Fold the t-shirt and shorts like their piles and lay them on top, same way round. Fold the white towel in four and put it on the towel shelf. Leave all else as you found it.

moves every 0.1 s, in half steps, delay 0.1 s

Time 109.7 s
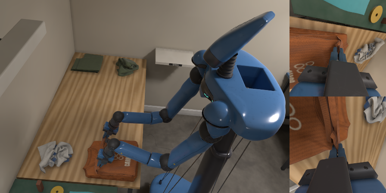C541 R466842524466594501406466504008e564788538 L464842469466594501406466504007e560788448

R484526500500500482500 L484526500500500484500
R488522501500500484500 L487522502499500486500
R490520502498500487500 L488520501500500487500
R490518502499500488500 L491518500499500488500
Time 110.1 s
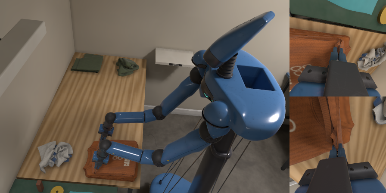C541 R463848524478598501402478504008e553781537 L461848470478598501403478504007e550781450

R491516500499500488500 L494514499499500488500
R494512499499500488500 L494512499499500488500
R497510501501500489500 L496512500499500488500
R497506501502500492500
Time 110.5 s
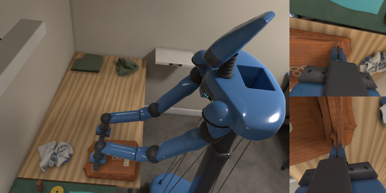C541 R461851524486599500401486504008e547776536 L459851469486599500401486504007e544777451

R500502500500500496500 L500502500500500496500
hold
L500500500500500500500
hold
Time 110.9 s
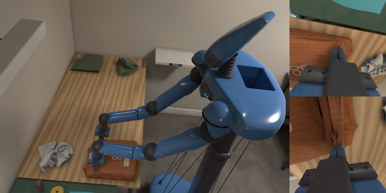C541 R461851524489599500401489504008e544774536 L458851469490599501401490504007e540773452

hold
hold
hold
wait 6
R497500501499500502510 L497500501499500502505
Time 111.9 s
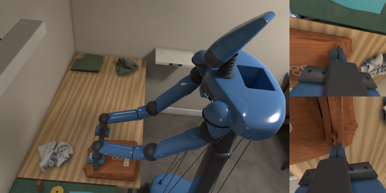C541 R461851524489599500401489504008e544774536 L459851469489599500401489504007e541774452

R493498501501500503517 L494498499501500503518
R490498502501500503500 L491498500501500503500
R488498501500500504523 L488500501500500504523
R488500501502500505500 L488500501499500506500
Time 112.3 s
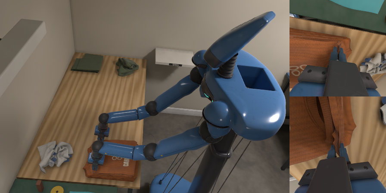C541 R459851525487599500401487504030e544773536 L457851470486599501401486504020e540774452

R488500501501500507506 L490500502499500506516
R488498501501500507500 L488498501501500507500
R488498501501500507500 L487498500501500507500
R487498500500500509500 L487498500500500509500
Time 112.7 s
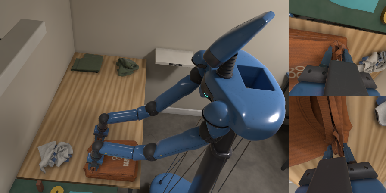C541 R456851525481598501402481504036e544774536 L454851470482598501402482504036e541774452

R484500500500500509500 L484500500502500510500
R481500501500500509497 L481502501502500510500
R479500500501500512509 L477500501499500511500
R479500500501500512500 L479500500499500511500
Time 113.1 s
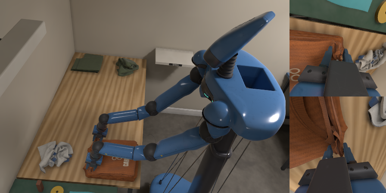C541 R453851525475597501403475504036e544773536 L451851470475597501403475504036e541774452

R479500500502500510500 L479500500502500510500
R477500501501500512500 L479500500502500510500
R478500499499500511500 L477500501501500512500
R477500501499500511490 L477502501501500512500
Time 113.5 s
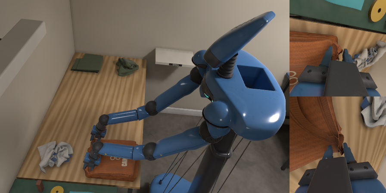C541 R448851525466594501406466504035e543772536 L445851470466594501406466504036e539773452

R474500502501500512500 L477500501499500511500
R474500502502500510500 L475500500499500511500
R475498500502500510500 L472500501501500512500
R473498499501500512510 L472500501501500512500
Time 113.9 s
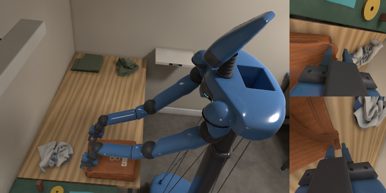C541 R442851525460592502408460503026e541770536 L440851470460592501408460504036e538771452

R475500500501500512500 L472498501501500512500
R477498501501500512500 L477498501501500512500
R478498502499500511500 L479498500501500512500
R482498500499500511500 L484498500502500510500
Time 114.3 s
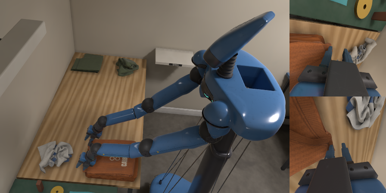C541 R436851526451587502413451503036e536765535 L434851470451587502413451503036e533766453

R487496500502500510500 L487496500502500510500
R493492501501500507500 L493492501501500507500
R496484500 L496486500
R497476501 L496474500499500502500
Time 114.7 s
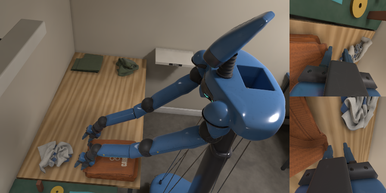C541 R434850526447585502415447503036e537766535 L432850471447585502415447503036e534767453

R496464500501500503500 L497466501499500502500
R500460500 L499460502
R500458500 L500458500499500502500
R500474500 L500472500
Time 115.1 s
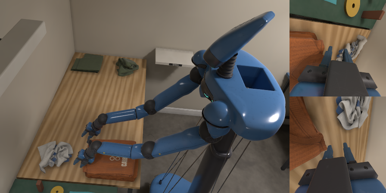C541 R433841526446584502416446503036e542772536 L431841471446584502416446503036e539772452

R500492500 L500492500
hold
hold
hold
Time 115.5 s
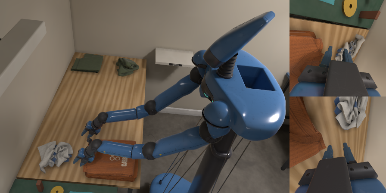C541 R433840526446584502416446503036e542772536 L431840471446584502416446503036e539772452

hold
hold
L501498498
hold
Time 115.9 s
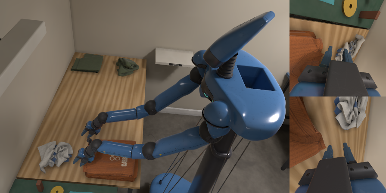C541 R433840526446584502416446503036e542772536 L431840470446584502416446503036e539772452

hold
hold
R514480508498502499500 L512484511499502497504
R530462516497504496500 L527466521499502493507
R539458521498504495500 L532462526499502493500
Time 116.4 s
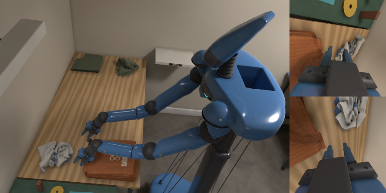C541 R435837527447585502416447505036e546776537 L433838472447585502415447504038e541774453

R543458521498504495503 L532464526499502493503
R543462521497504494500 L532468526498502492500
R543468521497504494504 L533474524498502492504
R546476520498504495500 L533480524500502491500
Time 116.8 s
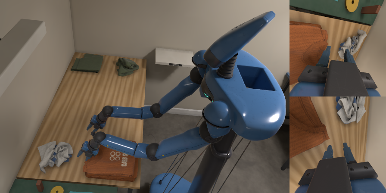C541 R445828531450587502414450508036e554782540 L440830478452588502412452506050e545777454

R550480520498504495500 L534486525500502491500
R553486519498506495500 L538490527499502493500
R556490518498506495503 L540492528499504493500
R559492520497506496500 L540496528502504492500
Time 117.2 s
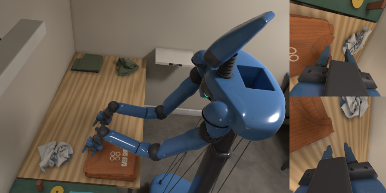C541 R454825535453588502412453512040e561787541 L447827483457590502410457507050e548779456

R561492521497506496500 L540496528502504492500
R565494519497508496500 L540496528501504494500
R565494519497508496503 L542498527501504494503
R568494521497506496500 L544498528502504492500
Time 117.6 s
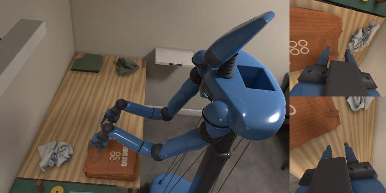C541 R468823539455589503412455517043e572792543 L456826489462592504408462510050e552782457

R571494520499506497500 L544496528502504492500
R574494519499508497500 L546496529501504494500
R576494518497508496503 L548496530501504494500
R578496519497506496500 L549498528500504491500
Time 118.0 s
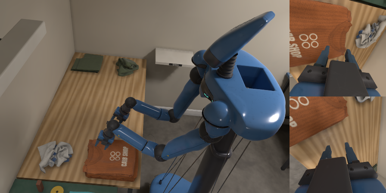C541 R484822543457590504412457522046e585796544 L466826495467594506407466513053e557784458

R580496520497506496500 L548498530502504492500
R584498520497506496500 L548498530501504494500
R587498519499506497503 L552498530501504494500
R589498520498508499500 L554498531502504492500
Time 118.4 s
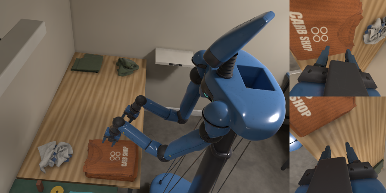C541 R502821548459591504413460528049e600798545 L477825502472596508405471515053e561786460

R592498519497508496500 L554500531502504492500
R596498519497506496500 L554500531501504494500
R597498518497506496503 L557498530501504494503
R601500520499508497500 L558500531502504492500
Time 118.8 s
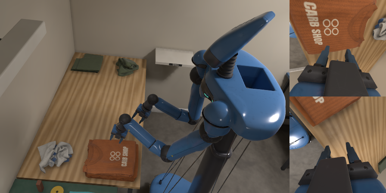C541 R526820553461592504414462534055e625797543 L490825510478597510405476518053e568789461

R594500518499506497500 L552500530502504492500
R558498510499504497500 L534500518
hold
R497502501
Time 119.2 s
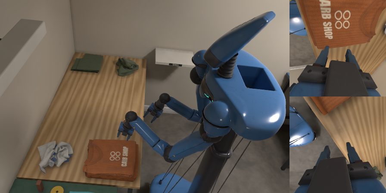C541 R542820556463593505415464537055e638793540 L500825514482598511404480520056e571790461

hold
hold
hold
hold
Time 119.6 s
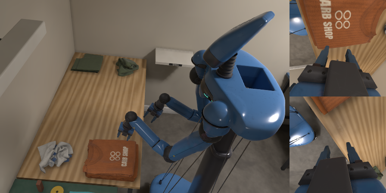C541 R541820556463593505414464537055e637793540 L499825514482598511404480520056e571790461

hold
hold
B500499500
B501496500
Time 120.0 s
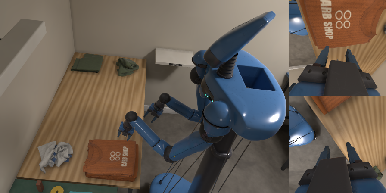C541 R542820556463593505415464537055e637793540 L499825514482598511404480520056e571790461

B503490499
B504485498
B506480498
L499500506498500499500 B507475497
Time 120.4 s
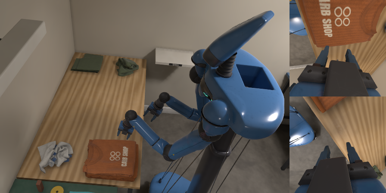C541 R541820559463593505415464537055e637793544 L499825518482598512404480520056e570790465

B508470496
B510466496
B511461496
B512457495
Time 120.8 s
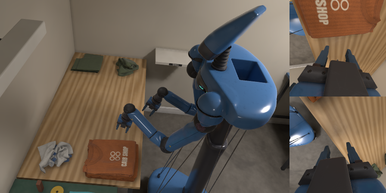C541 R538820576463593506415464539055e633793561 L495825536483598511404480522056e565790484

B513453494
B514450494
B515446494
B516443494
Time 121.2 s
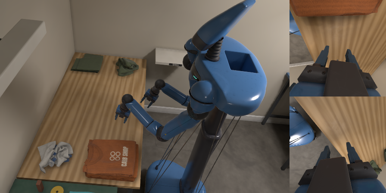C541 R535820599463593506416464540055e629793584 L491825560483598512405481523056e560790508

B517440493
B517438493
B518435493
B518434492
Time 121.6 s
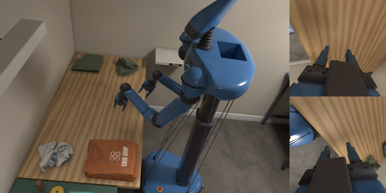C541 R531820625463593507417464542055e626793604 L487825586483598512405481525056e555790530

B519432492
B519432492
B519431492
B519431492
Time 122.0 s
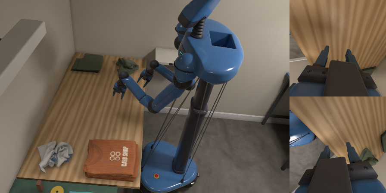C541 R527820662464593508418464544055e621793643 L482825625483598512406481528056e548790570

B519430492
B519431492
B519432492
B519433492
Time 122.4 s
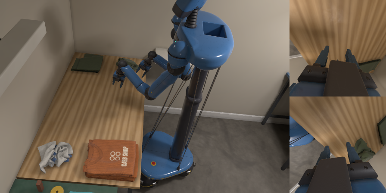C541 R525820692464593509419464546055e618793667 L478825655484598513406481530056e544790595

B518435492
B517437493
B517439493
B516442493
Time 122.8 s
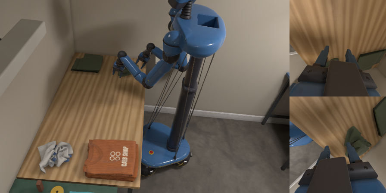C541 R523820728464593510420464548055e615793703 L475825693484598513407481532056e539790634

B515446494
B515449494
B514452494
B512456495
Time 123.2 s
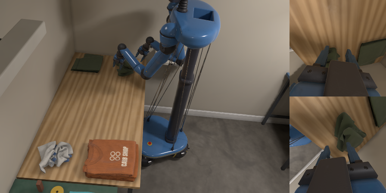C541 R522820751464593510421464549055e614793722 L474825717484598513408481534056e537790654

B511460496
B510464496
R502498496 B509469496
B508473497
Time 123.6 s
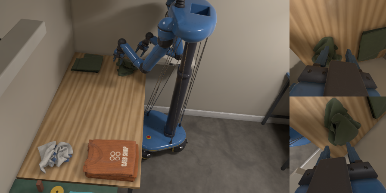C541 R521820771464593511422464551055e613793740 L473825738484598513408481535056e535790673

B506478498
B504483498
B503489498
B502494499
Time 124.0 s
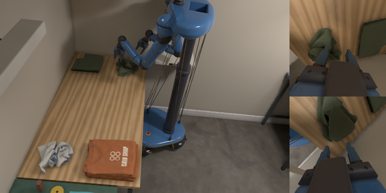C541 R521820783465593511422464551055e613793751 L472825749485598513409481536056e534790684

hold
hold
hold
hold
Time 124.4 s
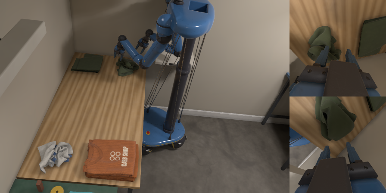C541 R521820784465593511422464551055e613793752 L472825750485598514409481536056e534790686

hold
L493522517497498496497
L486546531495498493500
L484552534493498492500
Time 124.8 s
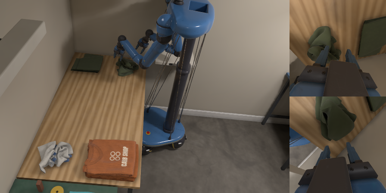C541 R521820784465593511422464551055e613793752 L472827752486598513408482536056e533789687

L483550532494498494500
L487548529494496494495
L490548524495496493493
L492546519495498493500
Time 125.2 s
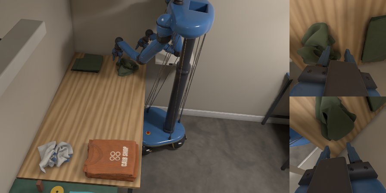C541 R521820784465593511422464551055e613793752 L468840760492599506406490534046e525782697

L496546512495498493500
L500546509496498495500
L499548506497498496500
L500548504499498497500
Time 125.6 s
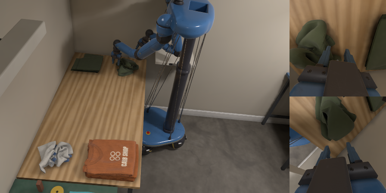C541 R521820784465593511422464551055e613793752 L467851763497600502406496533046e520775703

L500546504499498497500
L500538504497498496500
L501530503
L504522500498500499500
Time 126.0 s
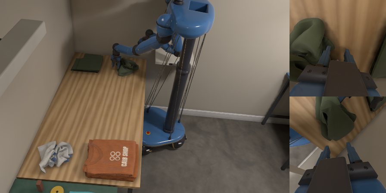C541 R521820784465593511422464551055e613793752 L467861763500600500405500531046e515767710

L509514496
L512508495
L517508493
L516504495
